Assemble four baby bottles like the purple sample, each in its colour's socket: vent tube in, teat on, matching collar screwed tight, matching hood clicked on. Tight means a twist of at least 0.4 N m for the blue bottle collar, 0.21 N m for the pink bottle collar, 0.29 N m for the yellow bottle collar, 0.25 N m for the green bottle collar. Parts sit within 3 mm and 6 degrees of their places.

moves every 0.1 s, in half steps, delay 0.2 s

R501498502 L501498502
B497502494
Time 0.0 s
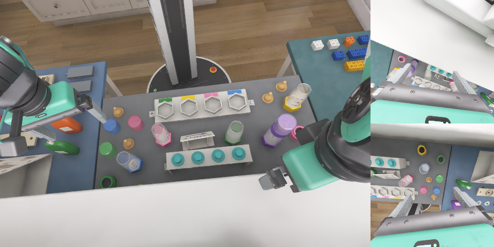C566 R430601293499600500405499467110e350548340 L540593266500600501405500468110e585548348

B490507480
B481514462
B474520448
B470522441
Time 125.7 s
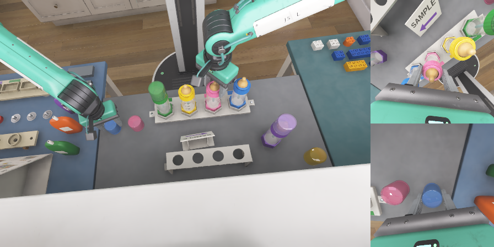C566 R418665320500600500406500466047e352567368 L512638338500600500438500578052e596541347

L503500503498618500500
L503500503500618500500e487478495
L503500503499618498500
L501500502499618498500
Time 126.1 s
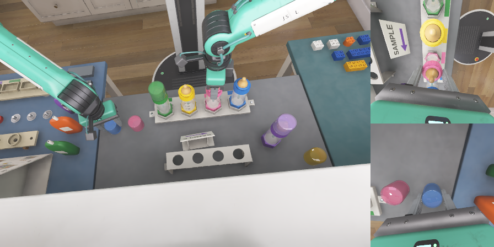C566 R418665320500600500406500466047e353567368 L512638338500600500520500598052e593537346

L504500501499618498500e487480495
L504500501499618498500
L504500501499618498500
L502500500499618498500e487484495
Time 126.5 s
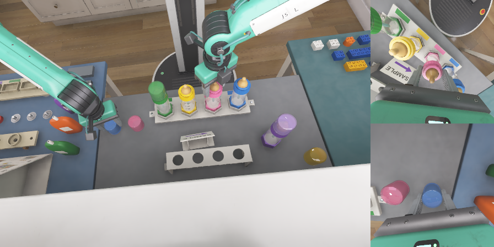C566 R418665320500600500406500466047e352567368 L512638338500600500582500557052e591532344

L502500500498618500500
L502500500498618500500e484482496
L502500500498614500500
L502500500496588499500
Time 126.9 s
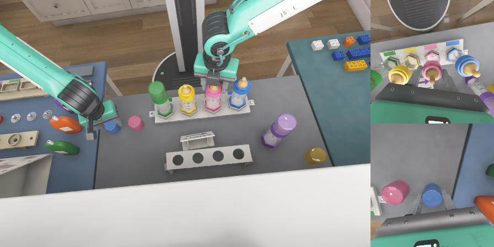C566 R418665320500600500406500466047e353566368 L512638338500600501593500464052e588529344

L502500500496558499500
L503500503498534500500
hold
hold
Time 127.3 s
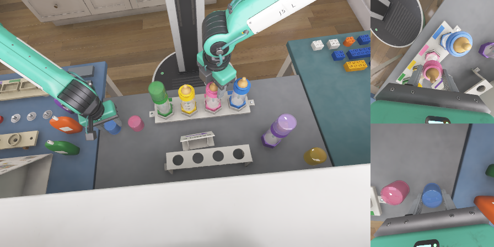C566 R418665320500600500406500466047e352567368 L512638338500600500555500416052e586526343

hold
R501476502 L501500502500504500514
R506450501
R528422497 L501498502
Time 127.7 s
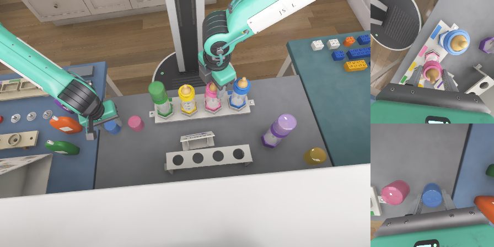C566 R418665320500600500406500466047e352567368 L512638338500600500551500414051e586526343

R554402491 L501492502
R582406486 L501474502
R604424481 L502454500e502466507
R619442478 L506420501500488500500e513440516
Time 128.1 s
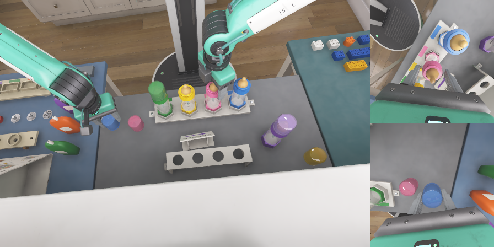C566 R424650319500600500406500466047e352563367 L512638338500600500549500413065e587526343

R625454478 L517396504500474498500
R628460483 L555408510502452499500
R630464492 L593442515505432497500
R630464500 L619484520505418497500e612516561
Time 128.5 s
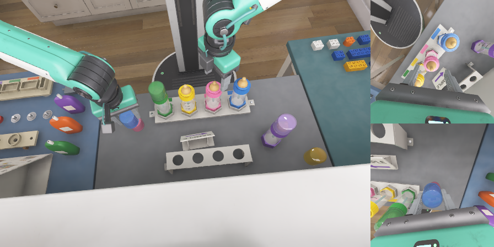C566 R447637314500600501406500466047e366563352 L514623338501600500557499418065e590514347

R629464510 L625516519505412497500e623556568
R628464522 L624538517506406500500e619570577
R624464531 L619546509506404500500e608578585
R619464544 L616550496506402500500e590574585
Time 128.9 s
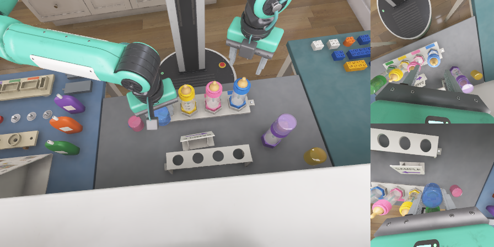C566 R471631312500600501406500466047e387565339 L533616341502600503589500453065e614516360

R616466554 L611552478506398500500e563552570
R612468561 L600554457506398501500e538534547
R609468565 L586554435505398503500
R609474569 L573550415503400503500
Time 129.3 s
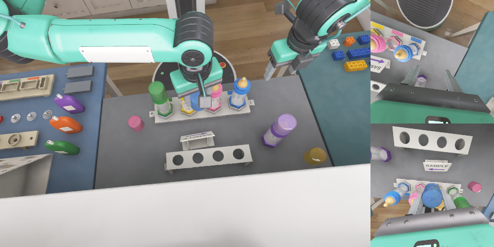C566 R502622321500600500406500466047e410565331 L561628340497600508594500533065e634529378

R605484568 L560548402503402503500
R581500554 L544544391501406504500e476532465
R553514536 L535544385501410504500e463530451
R524512518 L532540382499414504500e457536448
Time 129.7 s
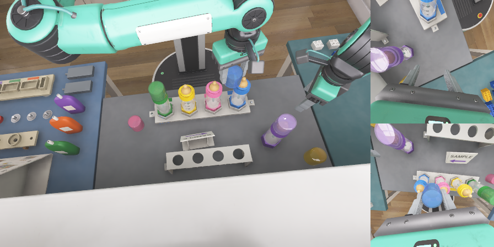C566 R526617335500600500406500466047e434564330 L578639322489599507546499589065e636537381

R506502508 L529538386497422503500e454544447
L525534407497440503500e457540456
L517522432497460503500
L507508465498480501500
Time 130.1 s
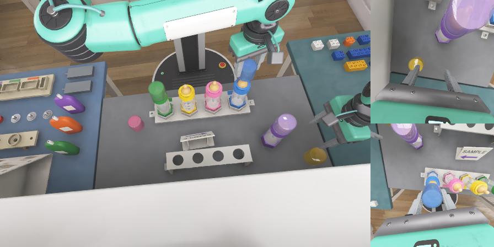C566 R533620339500600501406500466047e442566331 L586649298484599499484499599065e628544371

L497500489
hold
hold
hold
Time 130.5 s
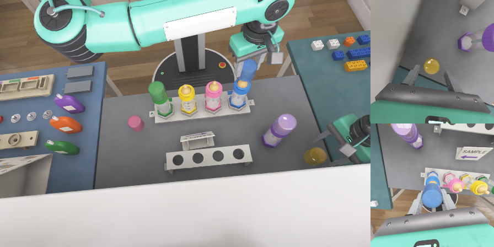C566 R533620339500600500406500466047e442566331 L589653289483598495465499594065e624548367

hold
R496498501 L496496501
R494498500 L494496500
hold
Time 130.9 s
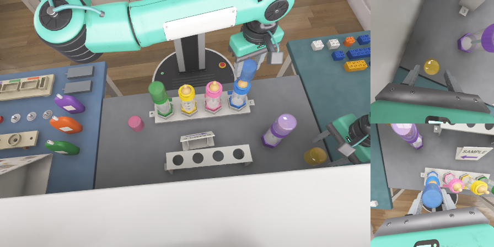C566 R533620339500600501406500466047e441566331 L588653289483598494466499594065e624548367

hold
hold
R500524500 L498520501
R500548498500500502500 L498542501
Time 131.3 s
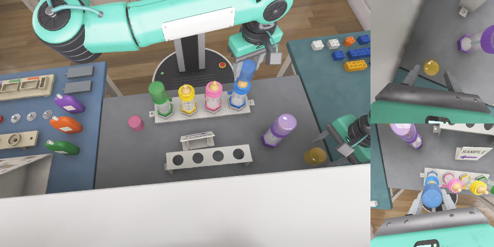C566 R533620339500600500406500466047e441566331 L588653288483598494466499594065e623548367

R500556498 L498552501
R500548502 L500546500
R497536503 L500532502
R497524503 L498514501
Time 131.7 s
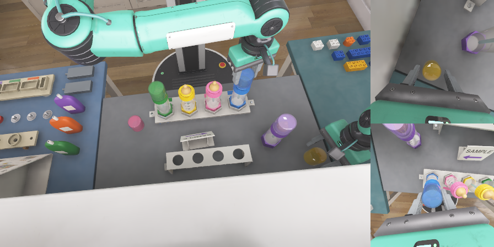C566 R533628338499600501406499466047e442569332 L588660288483598495466499594065e621553365

R498514501 L498504501
hold
R498514501500500500500
L500496500500500500475
